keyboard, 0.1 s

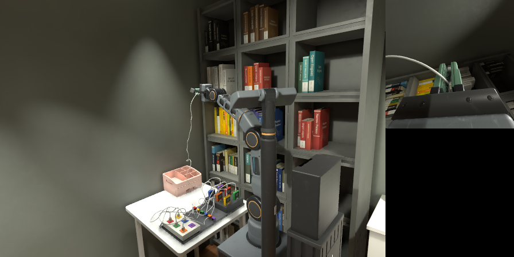R 34 21 1339, -52 -12 85, 7 -99 -10, 10. Base. Camera 762, -1 18 98, 100 6 0

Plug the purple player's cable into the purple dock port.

> x9
